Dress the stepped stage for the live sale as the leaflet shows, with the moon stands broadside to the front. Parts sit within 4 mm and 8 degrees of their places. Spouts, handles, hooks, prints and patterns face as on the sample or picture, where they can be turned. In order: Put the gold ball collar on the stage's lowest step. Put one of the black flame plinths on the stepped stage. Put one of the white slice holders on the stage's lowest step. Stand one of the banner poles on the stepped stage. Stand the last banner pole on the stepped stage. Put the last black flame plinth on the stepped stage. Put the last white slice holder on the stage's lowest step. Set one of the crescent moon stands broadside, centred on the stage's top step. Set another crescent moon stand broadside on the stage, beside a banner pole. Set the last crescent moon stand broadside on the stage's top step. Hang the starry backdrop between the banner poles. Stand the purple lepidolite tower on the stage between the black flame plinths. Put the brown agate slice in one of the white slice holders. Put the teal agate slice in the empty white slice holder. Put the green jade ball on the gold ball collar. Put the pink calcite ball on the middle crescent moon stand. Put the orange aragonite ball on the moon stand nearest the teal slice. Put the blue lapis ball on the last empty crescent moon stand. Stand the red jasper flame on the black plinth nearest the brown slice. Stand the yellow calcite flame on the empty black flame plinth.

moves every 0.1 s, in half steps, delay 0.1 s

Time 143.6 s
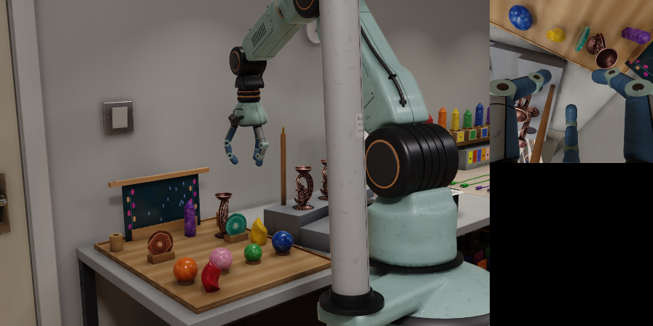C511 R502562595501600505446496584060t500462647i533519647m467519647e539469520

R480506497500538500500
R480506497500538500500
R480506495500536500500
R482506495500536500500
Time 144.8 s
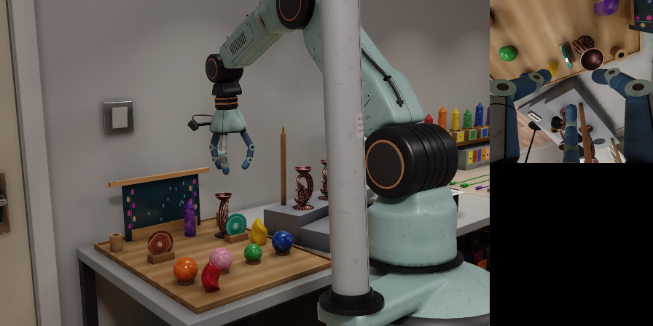C511 R489567592504600503531496595060t500462647i533519647m467519647e531474523

R480506495500538500500
R480506495502538502500
R482506495502536502500
R482506495500536500500
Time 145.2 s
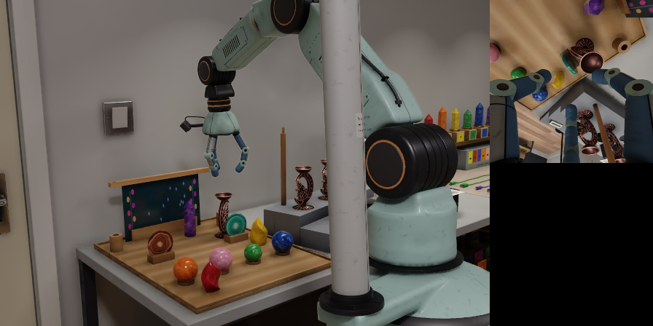C511 R484568592504600503556495582060t500462647i533519647m467519647e528476523

R480506495500536500500
R480508495500536500500
R480506495500538500500
R480506497500538500500
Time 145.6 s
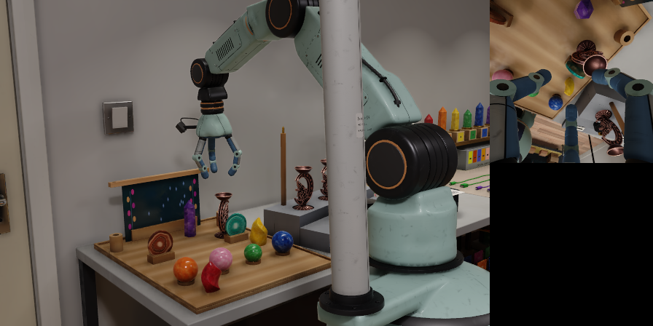C511 R480569590505600502577495564060t500462647i533519647m467519647e525478524

R480506497500536500500
R482506495500536500500
R482504495502536500500
R480506495502538500500
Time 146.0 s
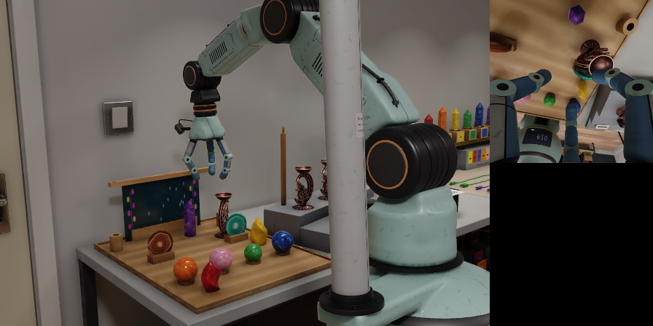C511 R476570590505600500590495543060t500462647i533519647m467519647e523480525

R480508495500538500500
R480506495500536500500
R480504495500536500500
R482506495500538500500
